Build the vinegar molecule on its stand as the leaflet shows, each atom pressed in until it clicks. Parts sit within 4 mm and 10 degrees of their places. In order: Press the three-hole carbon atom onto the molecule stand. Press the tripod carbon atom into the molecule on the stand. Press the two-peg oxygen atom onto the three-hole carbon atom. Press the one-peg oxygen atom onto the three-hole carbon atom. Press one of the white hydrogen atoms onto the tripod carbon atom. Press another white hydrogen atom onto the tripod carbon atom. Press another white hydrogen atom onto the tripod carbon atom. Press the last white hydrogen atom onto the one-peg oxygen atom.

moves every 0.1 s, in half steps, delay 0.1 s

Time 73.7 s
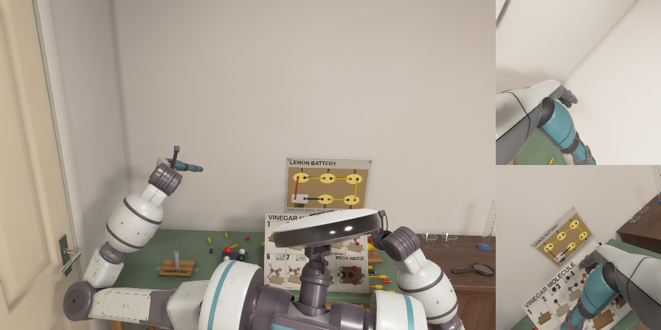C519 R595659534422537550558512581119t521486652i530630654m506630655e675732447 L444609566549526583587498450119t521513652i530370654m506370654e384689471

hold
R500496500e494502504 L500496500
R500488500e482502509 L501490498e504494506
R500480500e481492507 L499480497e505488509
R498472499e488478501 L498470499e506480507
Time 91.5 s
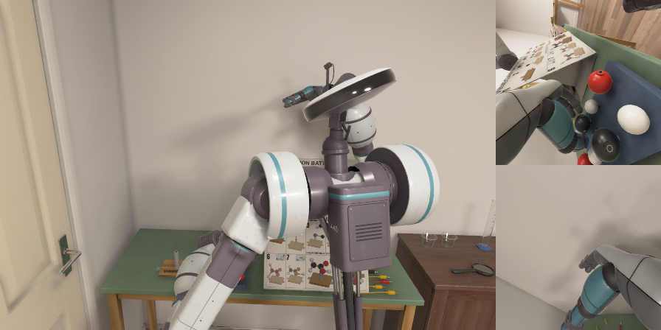C519 R546554617407538501506512599119t521486652i530630654m506630655e641636598 L499716577496565576400498496049t522476654i534408655m509407654e458692428

hold
hold
Lt500497500i500502500m500502500
Lt500494500i500505500m500505500
Lt500494500i500505500
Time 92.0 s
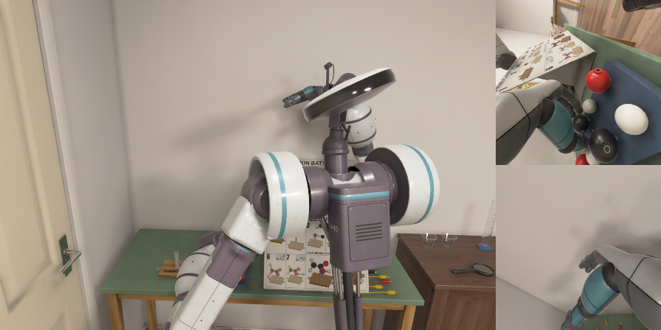C519 R546554617407538501506512599119t521486652i530630654m506630655e641636598 L499717577496565576400498496048t522476654i533408655m509408654e458692428

Lt500495500i500505500m500505500
Lt500495500i500505500m500505500
Lt500495500i500505500m500505500
Lt500499500i500501500m499500500
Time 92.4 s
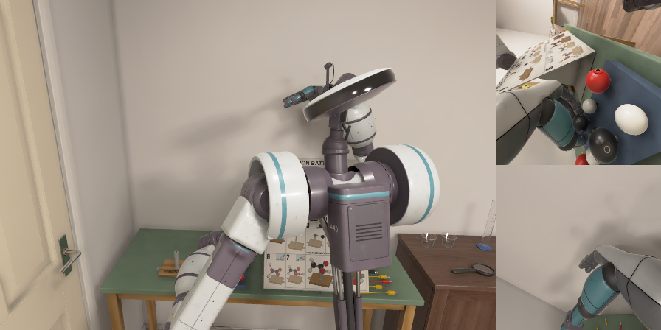C519 R546554617407538501506512599119t521486652i530630654m506630655e641636598 L499717577496565576400498496036t522470654i534414655m509413654e458692428

Lt500495498i500502499m500501499
Lt500493498
Lt500492498i500504499m500503499
Lt500494499i499505499
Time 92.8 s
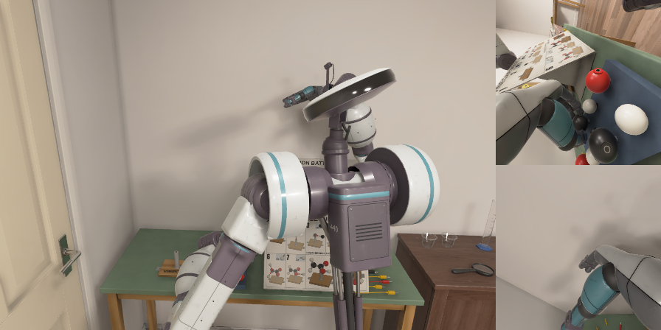C519 R546554617407538501506512599119t521486652i530630654m506630655e641636598 L499717577496565576400498496034t521468653i534414655m509414654e458692428

hold
Lt501495499
Lt501491498i499506499m500504499
L500496500t502480495i499511497m500508497
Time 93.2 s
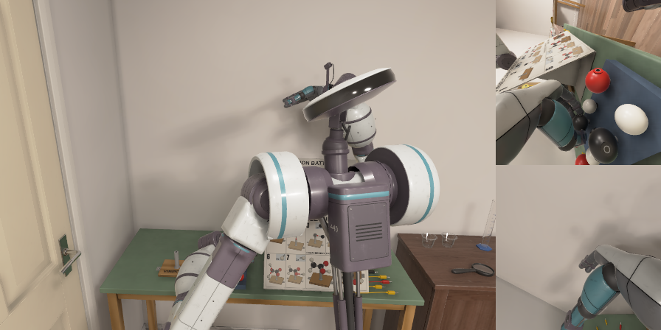C519 R546554617407538501506512599119t521486652i530630654m506630655e641636598 L499717577496565576400498496033t521468653i534414655m509415654e458692428

L500490500t504469490i498517495m499514495
L499478498t504466489i498519495m499515495
L496468498
L486456500
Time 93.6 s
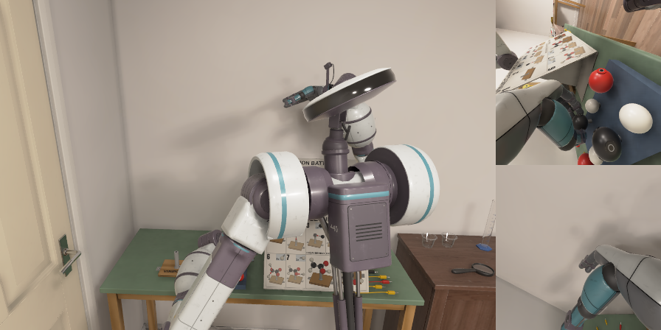C519 R546554617407538501506512599119t521486652i530630654m506630655e641636598 L499715577496565576400498496030t521466653i534415655m509417654e458692429

L473446498i497520494
L453438494
L435436495498500501500
L416442492
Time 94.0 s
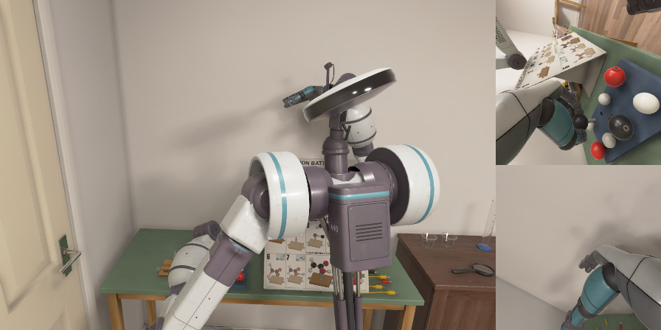C519 R546554617407538501506512599119t521486652i530630654m506630655e641636598 L493704577495565576400498496030t521466653i534415655m508416654e452688429

L406448491501500502500
L401456490
L396462491499500503500
L394468490
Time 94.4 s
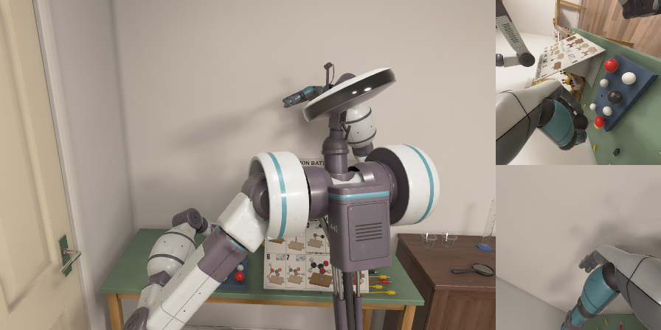C519 R546554617407538501506512599119t521486652i530630654m506630655e641636598 L473692575495565576400497496030t521466653i533415655m508417654e441679428

L394474490
L391482489
L394492490499500503500e483480496
L404504491e489488502
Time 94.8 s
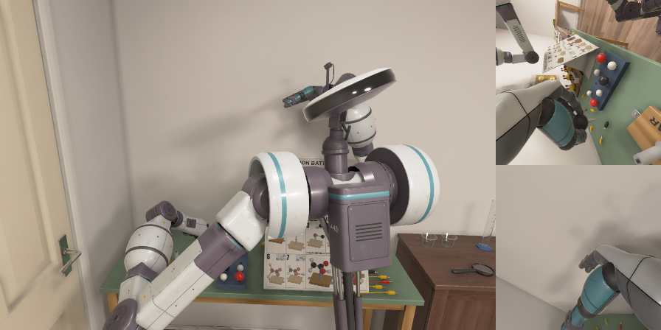C519 R546554617407538501506512599119t521486652i530630654m506630655e641636598 L447685572495565576400496497030t521466653i533415655m508417654e433670426

L419516493e494494502
L440526496499498503500
L462528496
L482520497
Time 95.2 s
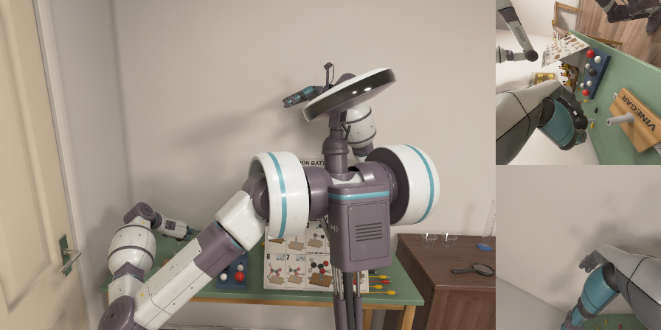C519 R546554617407538501506512599119t521486652i530630654m506630655e641636598 L431689571494565576400495497030t521466653i533415655m508417654e432669426

L494512499
L500506500
hold
hold
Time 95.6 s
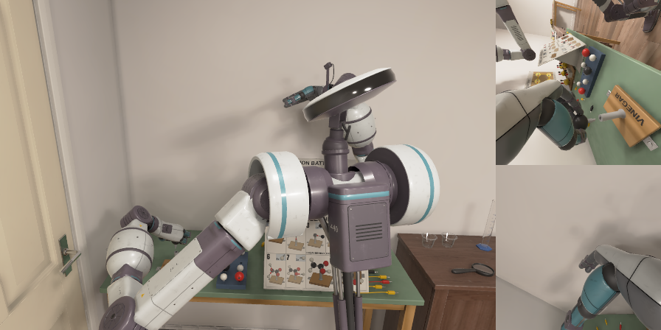C519 R546554617407538501506512599119t521486652i530630654m506630655e641636598 L429691571494565575400494496030t521466653i533415655m508417654e432669426

hold
hold
L499504498502504496500
L496508498507508493500
L495512496511510488500
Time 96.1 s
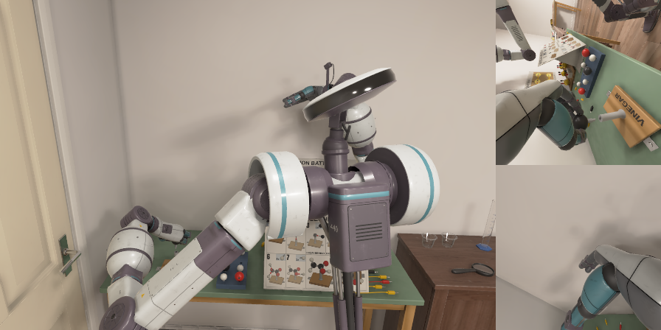C519 R546554617407538501506512599119t521486652i530630654m506630655e641635598 L430692571495565576400495497030t521466653i533415655m508417654e433670426

L494514494513510487500
L495514496509508492500
L497510499
hold
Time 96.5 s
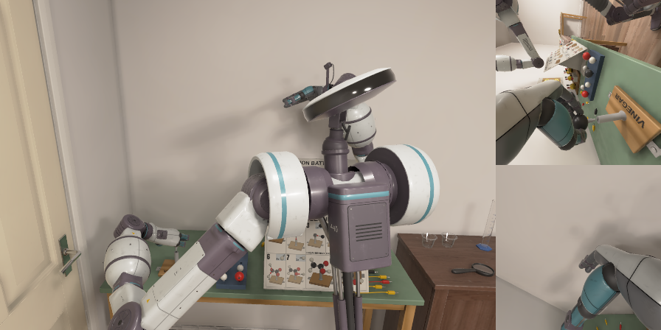C519 R546554617407538501506512599119t521486652i530630654m506630655e641636598 L429694570506559581400503505030t521466653i533415655m508417654e436674427

L500500500500500500500
hold
L500500500
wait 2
L500502500
L500504500
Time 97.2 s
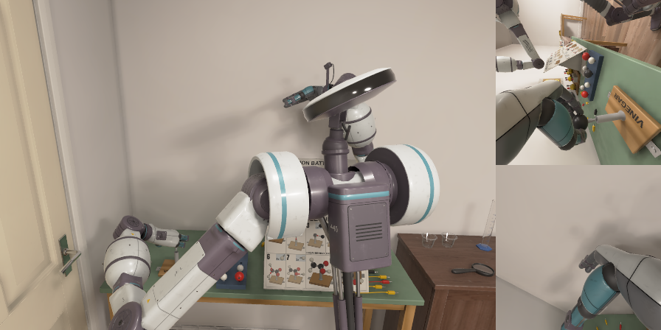C519 R546554617407538501506512599119t521486652i530630654m506630655e641636598 L429695570506559581400503505030t521466653i533415655m508417654e436675427

L500508500
L500510500
L500508500
L500506500
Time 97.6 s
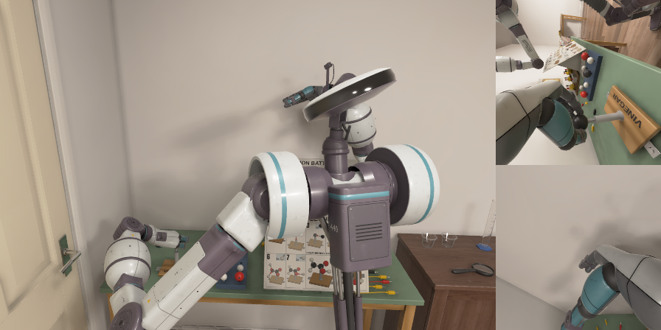C519 R546554617407538501506512599119t521486652i530630654m506630655e641636598 L429696570506559581400503505030t521466653i533415655m508417654e437675427

L500504500
hold
hold
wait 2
L500504500
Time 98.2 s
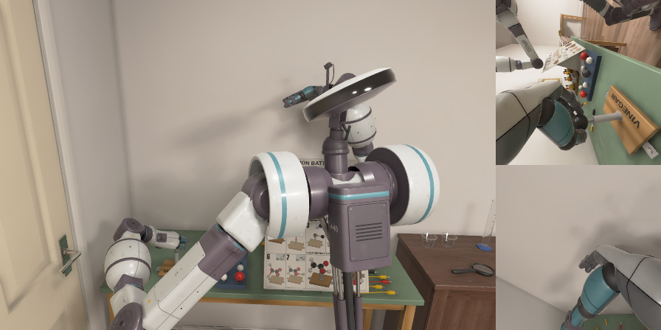C519 R546554617407538501506512599119t521486652i530630654m506630655e641636598 L429697570506559581400503505030t521466653i533415655m508417654e437675427

L500508500
L501512502
L500516504
L502520506
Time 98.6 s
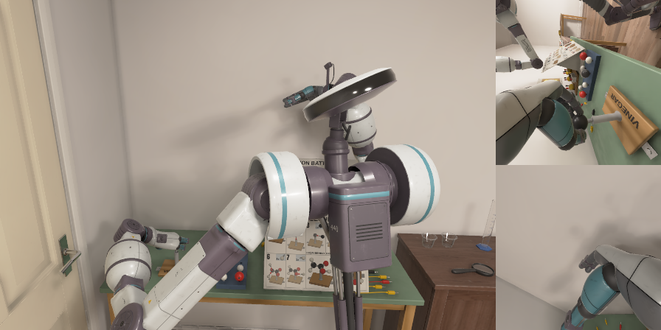C519 R546554617407538501506512599119t521486652i530630654m506630655e641635598 L429698571506558581400503505029t520466653i533415655m508416654e437675427

L500522507
Lt505467488i499517495
L498516504
L498508501
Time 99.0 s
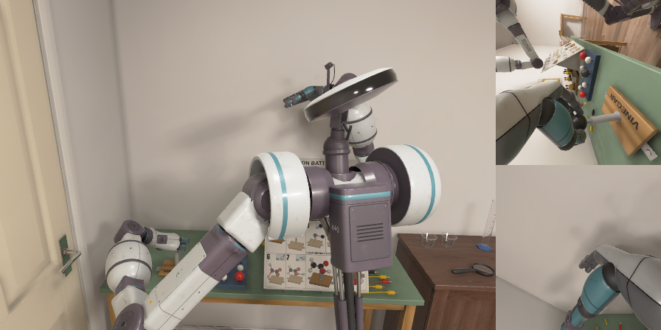C519 R547554616407538501506512599119t521486652i530630654m506630655e641636598 L429699571506558581400504505029t520466653i533416654m508416654e438676428

L497500499
L499494498
L499490498e502500499
hold
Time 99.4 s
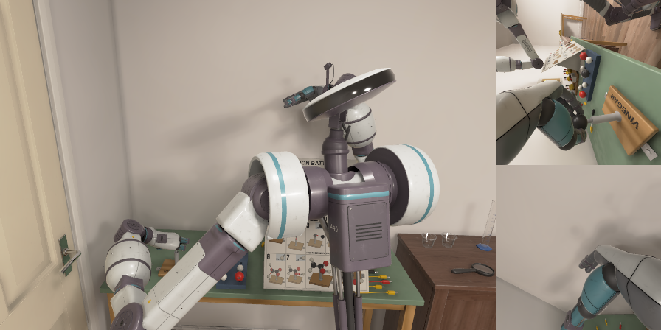C519 R546554617407538501506512599119t521486652i530630654m506630655e641636598 L429698571506559581400504505029t522466653i535415654m508416654e437675427

L499492498501500502500
hold
Lt502468489i497518495
hold
L501494497
hold
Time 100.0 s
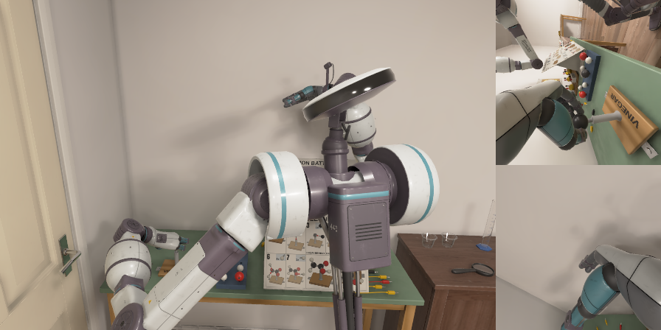C519 R546554617407538501506512599119t521486652i530630654m506630655e641635598 L429698571506558581400503505030t522465653i535414655m509416654e438676428

hold
L501496497t500483495i498510497m500508497
L501498497t499500500i500501500m500501500
L501500497t500501500i500499500m500499500
hold
Lt500500499i500499500m500498500
hold
Lt500504500i500495500m500495500
Lt500507500i499495499m500495500
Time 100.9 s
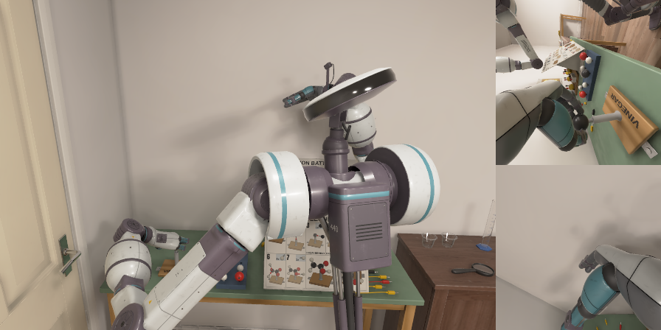C519 R546554617407538501506512599119t521486652i530630654m506630655e641636598 L429698570506558581400503505035t522468653i535412655m509414654e438676427

Lt499507501i499497500m500497500
Lt499503500i499501500
Lt499502500i499500500m500498500
L501498497t500502500i499499500m500497500
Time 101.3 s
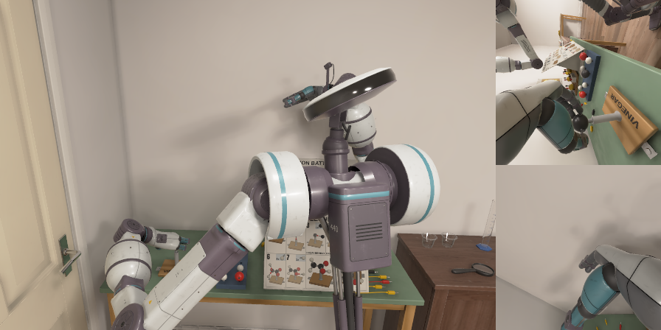C519 R546554617407538501506512599119t521486652i530630654m506630655e641636598 L429698570506558581400503505045t521475653i534409655m509410654e438676427

L500492493
L499484487m500499500
L498478482
L502470477500498500500
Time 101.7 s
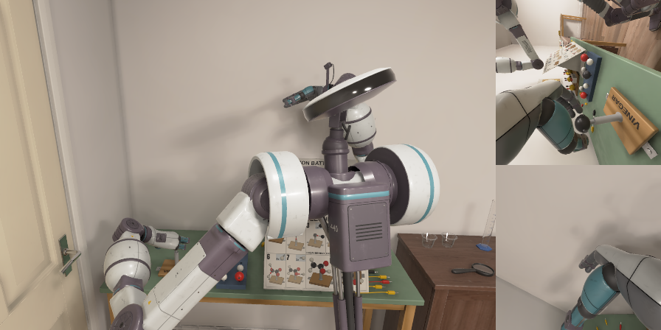C519 R546554617407538501506512599119t521486652i530630654m506630655e641636598 L428696568506558581400503505049t521477653i534407655m509407655e438675426

L509466473501496497500
L527466471501492494500
L546468472503488491500
L569476474504482488500e561528451
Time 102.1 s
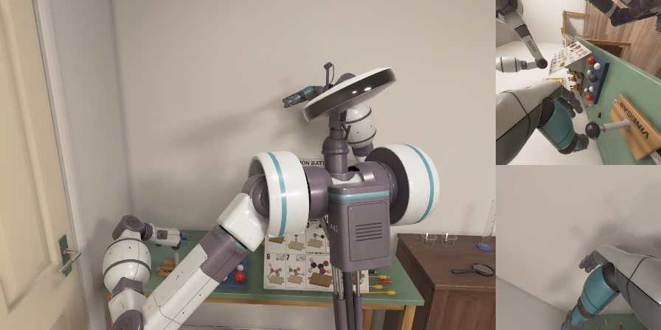C519 R546554617407538501506512599119t521486652i530630654m506630655e641636598 L434688562503558582400507499049t521477653i534407655m509407655e442674417

L587486477505478485500e578538447
L599500479505476482500e591540446
L602510482505476482500e601538447
L602518484506476484500
